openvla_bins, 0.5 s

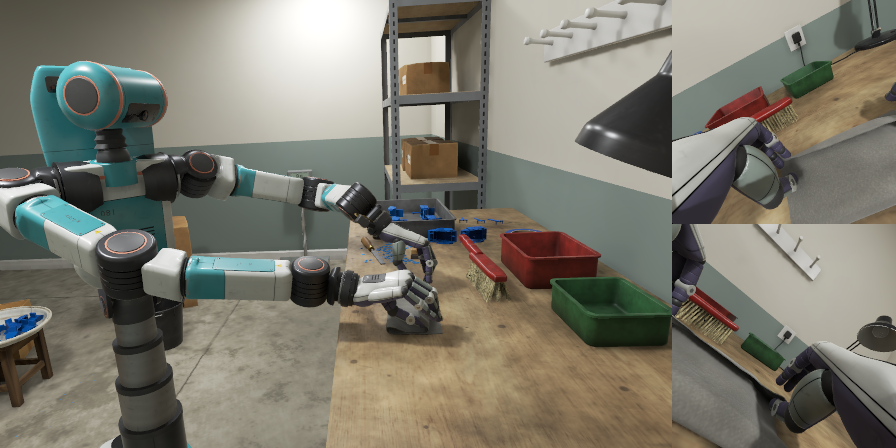R 163 166 804, 70 70 9, 69 -65 -31, 19, tips 15 33 122, 22 67 123, 5 67 124, -14 71 121, -30 70 108. L 182 122 988, 18 98 -1, -98 18 10, 19, tips 16 -35 121, 21 -71 123, 4 -66 124, -13 -71 121, -29 -72 108. Camera 391, -5 -97 -24

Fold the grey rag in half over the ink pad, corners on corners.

124 106 123 123 133 108 124 127 126 127 128 131 128 127 130 127 129 130 127 129 131 127 131 106 123 127 132 111 129 128 130 128 128 128 128 128 124 127 129 127 128 128 125 127
